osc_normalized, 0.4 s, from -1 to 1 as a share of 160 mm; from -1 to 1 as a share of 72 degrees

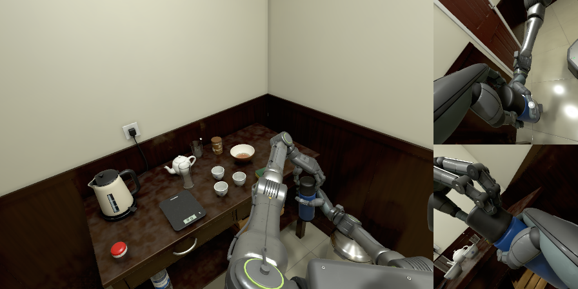R 804 108 16, 18 98 -8, 98 -17 13, 31, tips 19 32 146, 25 84 147, 5 77 146, -15 83 145, -33 95 130. L 790 78 103, 6 -8 -99, 25 97 -7, 64, tips 18 -15 148, 25 -96 149, 5 -98 149, -15 -90 145, -33 -93 130. Camera -99 237 904, 81 23 -54, 20 -97 -11

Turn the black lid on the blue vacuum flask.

[0.000, 0.000, 0.000, 0.000, 0.000, 0.000, 0.73, 0.000, 0.000, 0.000, 0.000, 0.000, 0.000, 0.000, 0.000, 0.000, 0.000, 0.000, 0.000, 0.000, 0.000, 0.000, -0.014, -0.009, 0.006, -0.008, 0.022, 0.248, 0.14, 0.011, -0.002, -0.007, 0.000, 0.000, 0.000, 0.000, 0.000, 0.000, 0.004, 0.011, -0.003, 0.000, 0.000, 0.000]
